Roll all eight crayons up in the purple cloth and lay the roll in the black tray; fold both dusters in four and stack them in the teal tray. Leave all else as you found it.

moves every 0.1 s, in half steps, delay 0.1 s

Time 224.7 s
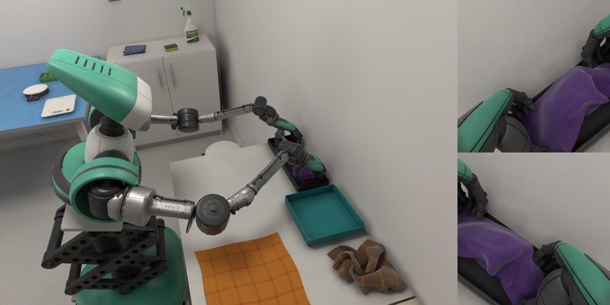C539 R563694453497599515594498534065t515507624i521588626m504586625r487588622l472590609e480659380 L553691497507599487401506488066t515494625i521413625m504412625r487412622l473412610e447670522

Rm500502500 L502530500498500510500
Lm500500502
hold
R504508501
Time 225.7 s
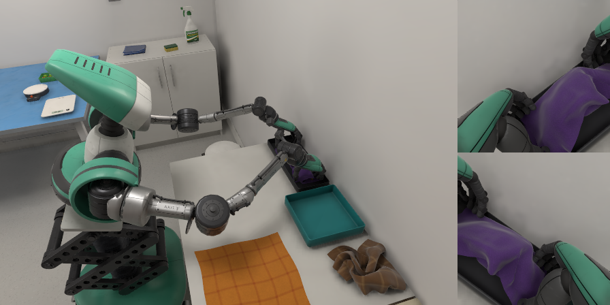C539 R563694453497599515594498534065t515506625i521587625m504586625r487587622l473588609e480659380 L553691497508599487401506489065t515493625i521414625m504413625r487413622l473412610e447671522

R506502501t502532495i500484500m500492499r500496500 L502504500t502469495i500516499m500509499r500505500l500504499
Rt502535492i500480498m500489499r500495500l500496500 Lt502466491i500520497m500513498r500505500l500504499
Rt501522494i500484498m500487499r500490500l500491500 L500506500t501479494i500516497m500514498r500510500l500509500
Rt500507498i500489498r500487500l500487500 Lt500497500i500507499m500510500r500512500l500512500
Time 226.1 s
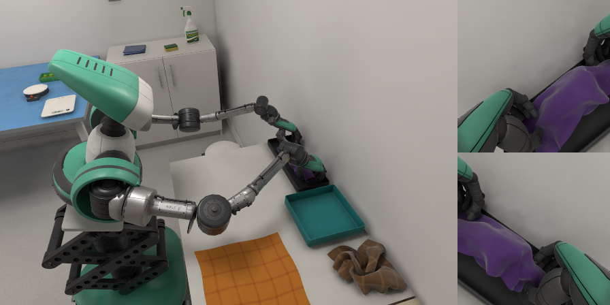C539 R564695453497599515594498534030t516532622i521575625m504578624r487581622l473583609e480659380 L554692497504599487401503489024t517465621i521430624m504422624r488419622l473418609e448669522

Rt500496502i499493499m500493500r500489500l500489500 Lt499510504i500500501r500511500l500511500
Rt499491503i499498500m500497501r500492500l500492500 Lt499514505i500497502m500502501r500508500l500508500
Rt499491502i500501500m500500501r500499500l500499500 Lt499513504i500495502m500498501r500502500l499501500
Rt499487502i500508501m500507501r500507500l500507500 Lt499514502i500490501m500493501r500493500l499492501
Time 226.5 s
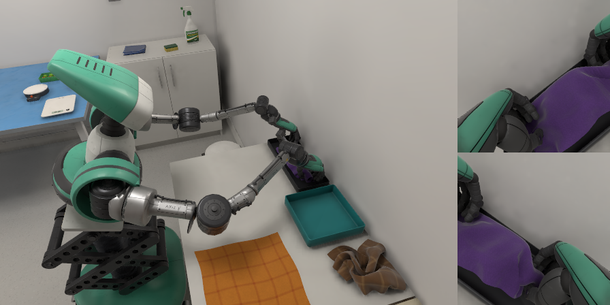C539 R564694453497599515594498534024t515530623i521568624m504568624r487567622l473569609e480659381 L554692497503599486401502489021t516469623i521435624m504431624r487434622l473432609e448669521

R500502502t500486501i500510501m500511501r500512500l500512500 L500500500t499515501i500487501m500490501r500488500l500488500
Rt500489501i500508501m500510501r500511500l500511500 Lt500512500i500489500m500492500r500488500l501489500
Rm500508500 Li500494500m500495500
Ri500502500m500506501 Lt500503500
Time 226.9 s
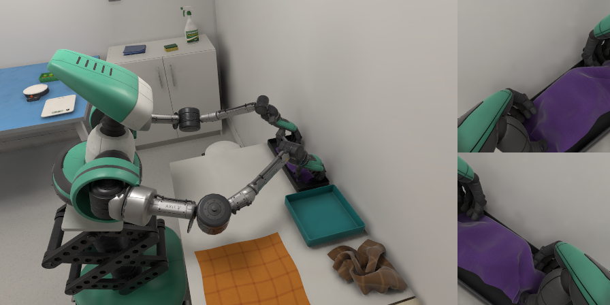C539 R564694453497599514594498534048t515515624i521579626m504578625r487579622l473581609e480659381 L554691497503599486401502489048t515484624i521421625m504421625r487422622l473419610e448669521

Rm500505501
Rt500502500i500498500m500501501r500498500l500499500 Lt500498500i500502500m500502500r500502500
Rt500507499r500495500l500494500 Lt500494500m500501500r500506500l500506500
R502502500t501514498i500493499m500497499r500495500 Lt501488499i500505500m500503500
Rt501520496i500490498m500495499r500496500 Lt501482497i500508499m500504499r500504500
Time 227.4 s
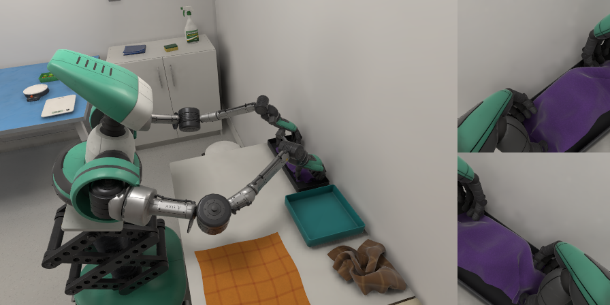C539 R564694453497599515594498534048t515516624i521578626m504580625r487578622l473580609e480659381 L554691497503599486401502489047t515484624i521422625m504422625r487422622l473420610e448669521

Rt501513498i500493499r500497500l500497500 Lt500503500i500499500m500501500r500497500l500497500
Rt500505499m500496500r500496500l500496500 Lt499507501i500499500m500501500r500499500l500499500
Rt500497502r500495500l500495500 L500500500t499509502i500498501
Rt500495502i500501501m500498501r500496500 L502500500t500500501i500502501m500502501r500503500l500500499
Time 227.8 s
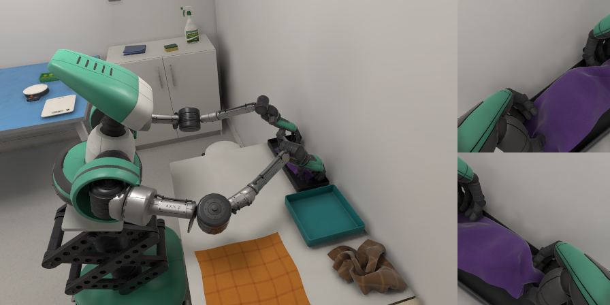C539 R564694453497599514594498534025t516533622i521570624m504575624r487573622l473574609e480659381 L554692497503599486401502489040t515479624i521424625m504424625r487424622l473422610e448669521

Rt500495502r500498500l500499500 Lt500497500i500501500m500500501r500505500l500504500
Rt500494501i500501501r500501500l500502500 Lt501486498i500507499m500503500r500506500l500506500
R500502500t499493500i500501500r500503500l500503500 Lt500499500i500502500m500501500r500502500l500503500
Rt500495500i500501500r500503500l500503500 Lt500497499i500503499m500503499r500504500l500505500
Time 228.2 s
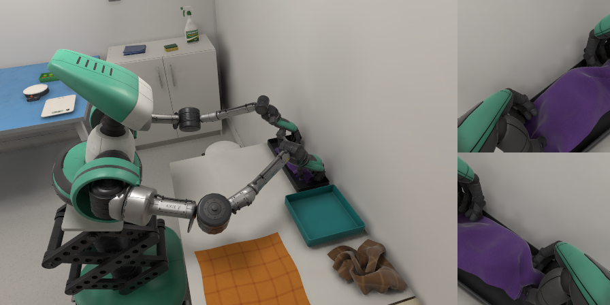C539 R564694453497599514594498534030t515527624i521571625m504573625r487570622l472572609e480659381 L554692497503599486401502489035t515476624i521427625m504425626r487429622l473426609e449668521

Lt500496499i500504499m500504499r500504500l500505500
Rt500501500i500498500m499499500r500499500l500499500 Lt500493499i500505499
R500502500t500504500r500495500l500495500 Lt501488497i500507499m500504499
Rt501515497i500493498m500497499 L502500500t501488497i500507499m500504499r500502500l500501500
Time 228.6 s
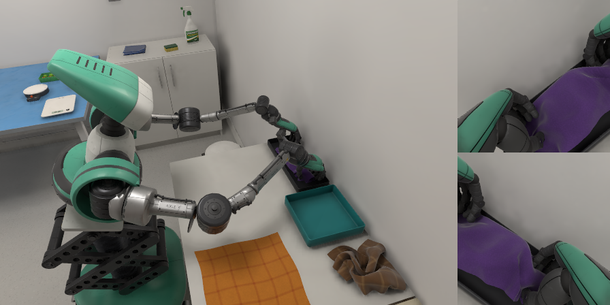C539 R564694453497599515594498534035t515522624i521572625m504573625r487572622l472574609e480659381 L554692497503599486401502489026t516472623i521432624m504429625r487433622l473431609e449668521

Rt502524493i500488497m500494499r500496500l500496500 Lt500494499i500504500m500503500r500503500l500502500
Ri500489497m500494499r500497500l500497500 Lt499513503i500493501m500498501r500496500l500495500
R500500500t501514495i500491498m500495499r500497500l500497500 Lt499513504i500494502m500499501r500497500l500497500
Rt501512496m500495499r500497500l500497500 Lm500500501l500498500
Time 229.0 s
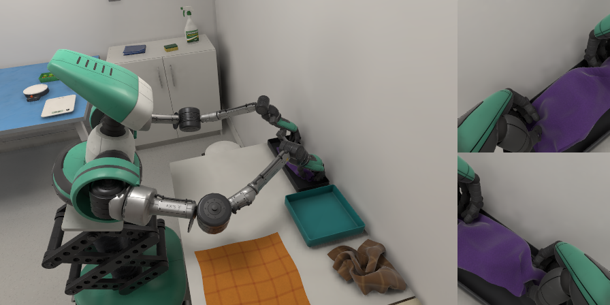C539 R564694453497599514594498534016t516536621i521565624m504569624r487567622l472569609e480659381 L554692497503599486401502489014t516464622i521437624m504433624r487435622l472432609e449668521

R502502500t501510497r500497500
Rt501502500i499495499m500497500r500497500l500498500
Rt500495503i500499501m500499501l500498500
Rt500497502r500498500 Lt500498500i500503500m500502500r500503500l500502500
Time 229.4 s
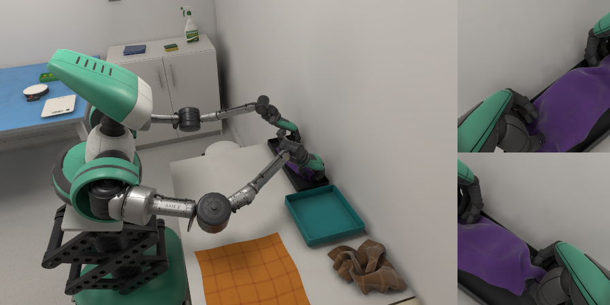C539 R564694453497599515594498534010t516539620i521563624m504567624r487564622l472566610e480658382 L554691497503599486401502489026t515474625i521432626m504433625r487432622l472430610e449668520

Rt501503500i500496500m500497500r500498500l500498500 Lt500493498i500503499r500507500l500506500
Rt501508498i499494498m500496499r500498500l500498500 Lt501487497i500506498m500503499l500506500
Rt501506499i499495499r500498500l500498500 Lt501485496i500507498m500503499l500505500
L502500500t501488497i500506499m500503499
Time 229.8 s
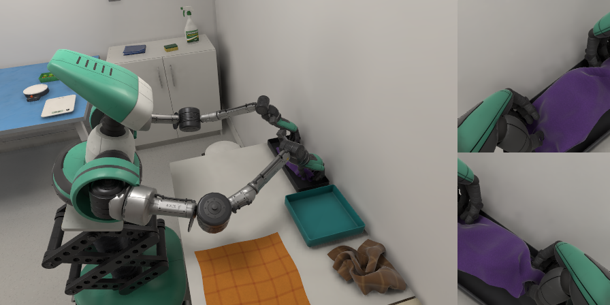C539 R565694453497599515594498534015t515535623i521563625m504566625r487562622l472564610e480659382 L554692497503599486401502489020t515469624i521435625m504434625r487436622l472434610e449668521

Rt501511496i500493498m500495499l500499500 Lt502483493i500509497m500506498r500501500
R502506500t501513496i500491498r500499500l500499500 Lt502484493i500509497m500506498r500502500l500502500
Rm501495499 Lt501490496i500507498r500503500
Rt501508498i500494498m501496499r500499500l500499500 Lt501490496i499508498l500502500
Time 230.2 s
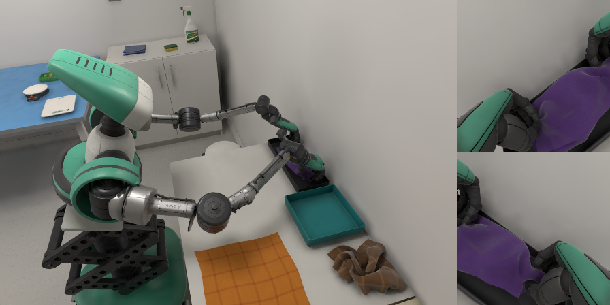C539 R565694453497599515594498534011t516537622i521562625m504565625r487560622l472562609e480658382 L554692497503599486401502489000t516455620i521441623m504441623r487439622l472438610e449668520

Rt501505498i500495498r500498500l500498500 Lt502488495i499510497m500503500r500502500l500502500
Rt500501500i500497499m500498500 L502500499t502485493i499512496m500504499r500502500l500502500
Rt500502500 Lt503481490i499515495m500505499r500502500l500502500
L502500500t503479489i499516494m500506498r500502500l500502500
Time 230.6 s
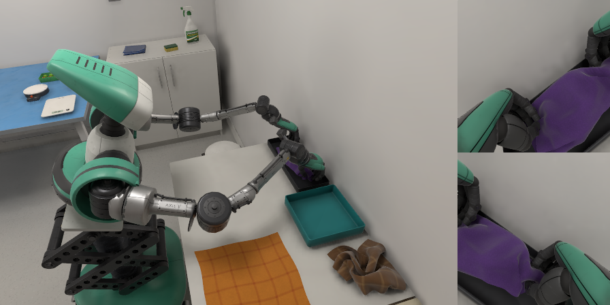C539 R565694453497599515594498534012t515536623i521561625m504564625r487558622l472560609e480658382 L554692497503599486401502489000t516454620i521441624m504443623r488442622l472440610e449668520

R500506500 Lr500502500l501502500
R502506500 Lt503479489i499517493m501505498r500502500l501502500
Rm500497499 Lt503478488m501505498r500502500l500502500
L502500500i499518493
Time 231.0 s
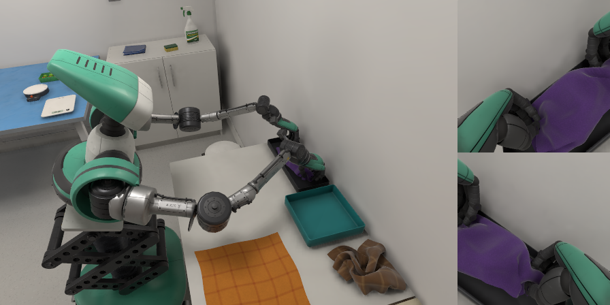C539 R565694453497599515594498534013t515535624i521561625m504564625r487558622l472559609e480658382 L555692497503599486401502489000t516453620i521441625m504445623r488445622l472442610e449668520

Lm500505498l500501500
Lr500501500
Lm500506498l500501500
Li496518493
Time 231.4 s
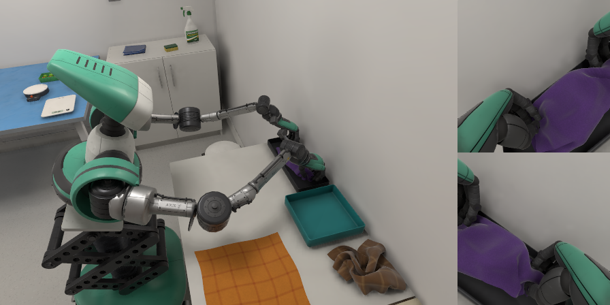C539 R565694453497599515594498534013t515534624i521561625m504564625r487558622l472559609e480658382 L555692497503599486401502489000t516451620i524442625m504445623r488446622l472444610e449668520

Lr500501500
Lt503479488l500501500
Lt504478488i498519492m501505498
Lr500501500
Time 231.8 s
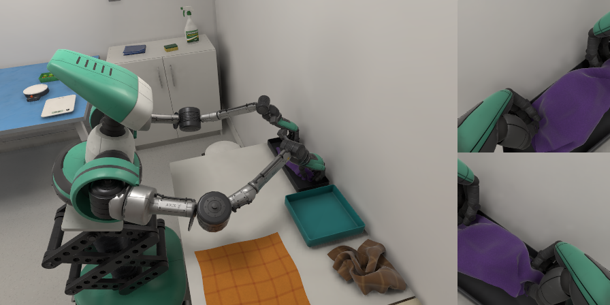C539 R565694453497599515594498534013t515534624i521561625m504564625r487558622l472559609e480658382 L555692497503599486401502489000t515451620i521442625m504447623r488447622l472445610e449668520

Li499520492
L500502500m501506498l500501500
hold
Li501521491r500501500
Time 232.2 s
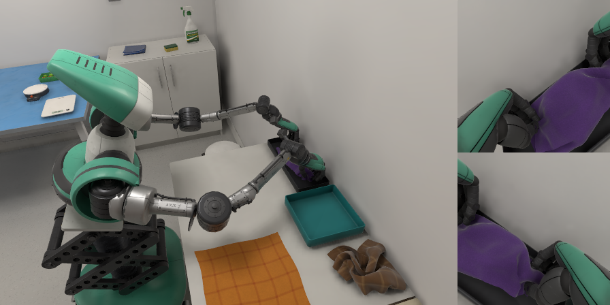C539 R565694453497599515594498534013t515534624i521561625m504564625r487558622l472559609e480658382 L555692497503599486401502489000t514451620i519441626m504447623r488448622l472446610e449668520

hold
Lt504477488
Lm500507497l500501500
Li492516493
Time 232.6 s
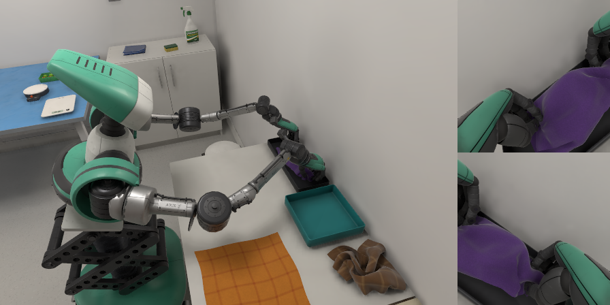C539 R565694453497599515594498534013t515534624i521561625m504564625r487558622l472559609e480658382 L555692497503599486401502489000t516448619i528445625m504447624r488449622l472447610e449668520

hold
Li494518493r500501500
Li497520491
Li496521491m502508496l501501500
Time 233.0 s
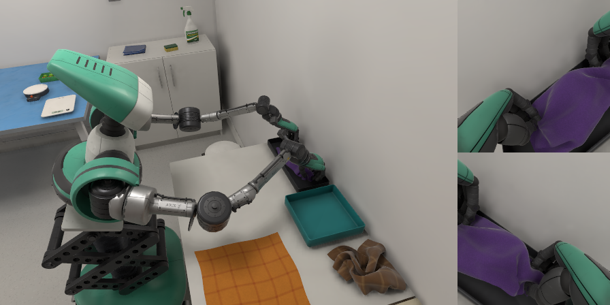C539 R565694453497599515594498534013t515534624i521561625m504564625r487558622l472559609e480658382 L555692497503599486401502489000t514446619i523443626m502446624r488449622l472448610e449668520

Lt504481489r500501500
hold
hold
hold
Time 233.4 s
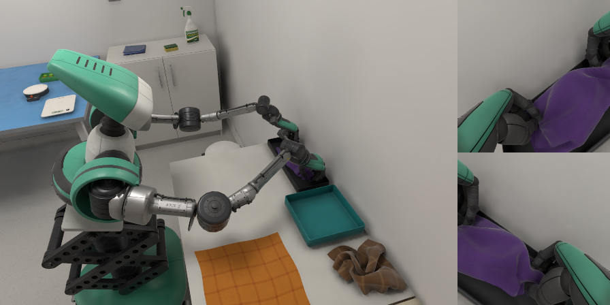C539 R565694453497599515594498534013t515534624i521561625m504564625r487558622l472559609e480658382 L555692497503599486401502489000t516446619i526444626m503446625r487451622l473448610e449668520

Lm501509496
hold
hold
Ll500501500
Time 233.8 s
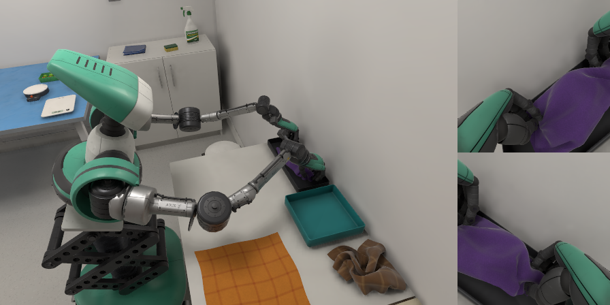C539 R565694453497599515594498534013t515534624i521561625m504564625r487558622l472559609e480658382 L555692497503599486401502489000t516446619i526444626m503446625r488451622l473449610e449668520

hold
hold
hold
hold
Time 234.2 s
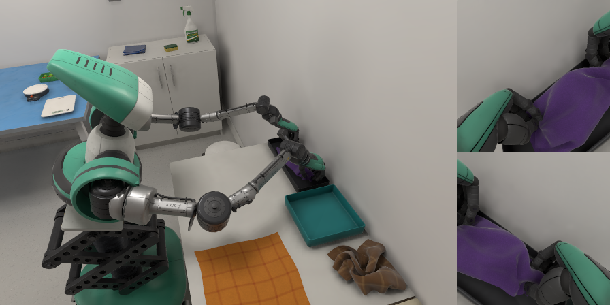C539 R565694453497599515594498534013t515534624i521561625m504564625r487558622l472559609e480658382 L555692497503599486401502489000t516446619i526444626m503447625r488451622l473449610e449668520

hold
hold
hold
hold
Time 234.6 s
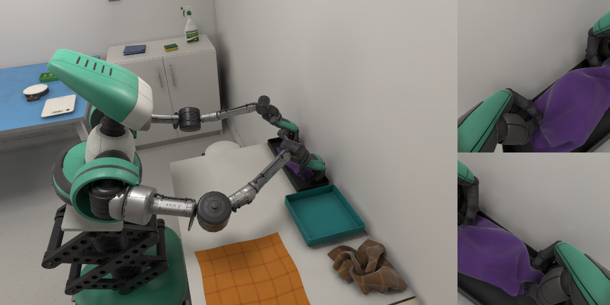C539 R565694453497599515594498534013t515534624i521561625m504564625r487558622l472559609e480658382 L555692497503599486401502489000t516446619i526444626m503447625r488451622l473450610e449668520

hold
hold
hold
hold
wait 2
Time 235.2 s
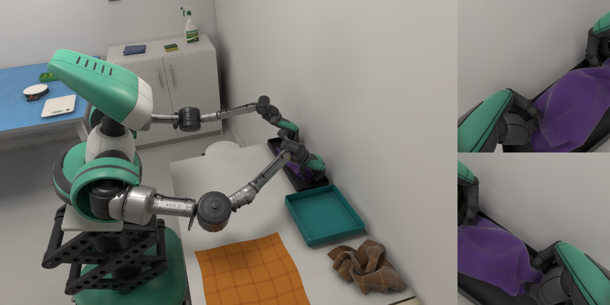C539 R565694453497599515594498534013t515534624i521561625m504564625r487558622l472559609e480658382 L555692497503599486401502489000t516446619i526444626m503447625r488451622l473450610e449668520

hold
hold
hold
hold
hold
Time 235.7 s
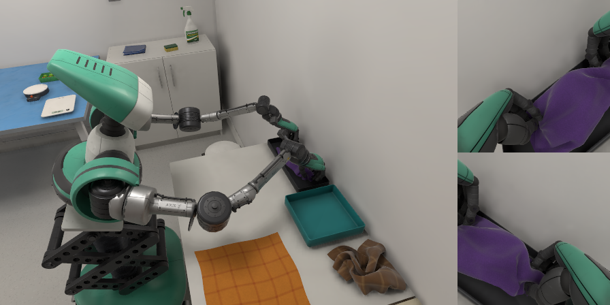C539 R565694453497599515594498534013t515534624i521561625m504564625r487558622l472559609e480658382 L555692497503599486401502489000t516446619i526444626m503447625r488451622l473450610e449668520

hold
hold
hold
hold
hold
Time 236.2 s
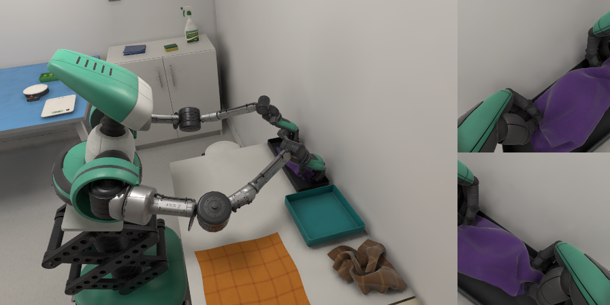C539 R565694453497599515594498534013t515534624i521561625m504564625r487558622l472559609e480658382 L555692497503599486401502489000t516446619i526444626m503447625r488451622l473450610e449668520

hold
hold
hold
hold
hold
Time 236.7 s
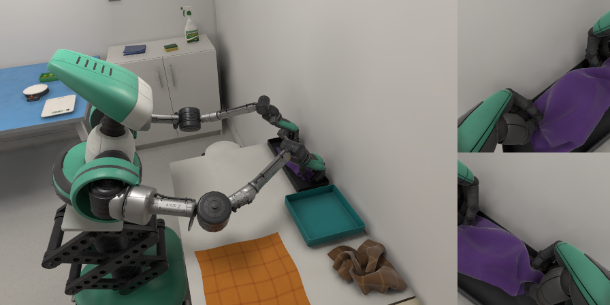C539 R565694453497599515594498534013t515534624i521561625m504564625r487558622l472559609e480658382 L555692497503599486401502489000t516446619i526444626m503447625r488451622l473450610e449668520

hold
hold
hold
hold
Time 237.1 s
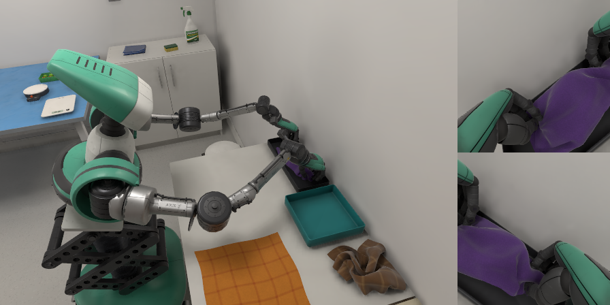C539 R565694453497599515594498534013t515534624i521561625m504564625r487558622l472559609e480658382 L555692497503599486401502489000t516446619i526444626m503447625r488451622l473450610e449668520

L500500500
L498498500t503486492i494516493m501506497r500498500l499498500
L496496501t501503500i495506497m501498499r500492500l499492500
L496496501t500513504i495502499m501498500r500494500l500496499
Lt500522505i497495499m500492500r500489500l500490500
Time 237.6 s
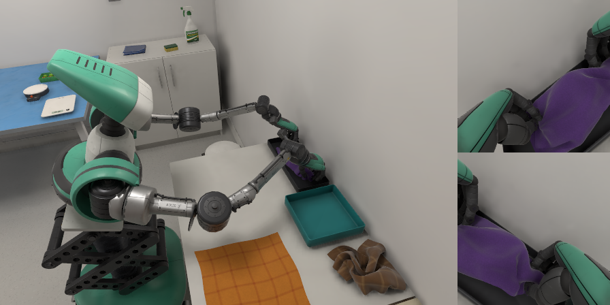C539 R565694453497599515594498534013t515534624i521561625m504564625r487558622l472559609e480658382 L554691497503599486401502489000t515446619i525444626m503446625r488450622l472448609e449668520

L498500500500498498500t501532505i497488499m500487500r500488500l500488500
L496498499t501539503i497482498m501480500r500485500l500484500
Lt500524501i499482500m501482501r500484500l500481500
L498500500500498500500t500515500i500484501m500483501r500482500l500484500
